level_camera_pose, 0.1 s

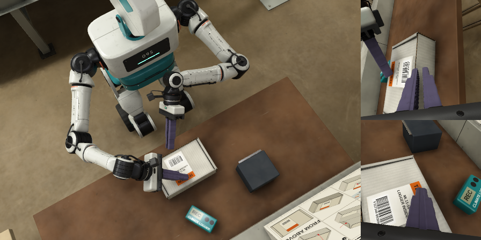R -52 1247 240, 74 67 1, 1 -1 -100, 0. L -108 1262 368, -8 54 -84, -50 70 50, 9. Base. Camera 1330, -5 93 35, 100 5 0
R487812310574567501501499400000 L473815342492554416450570550009 B500500500

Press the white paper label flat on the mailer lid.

R485813314573568501501500400000 L473819341492555417450570551009
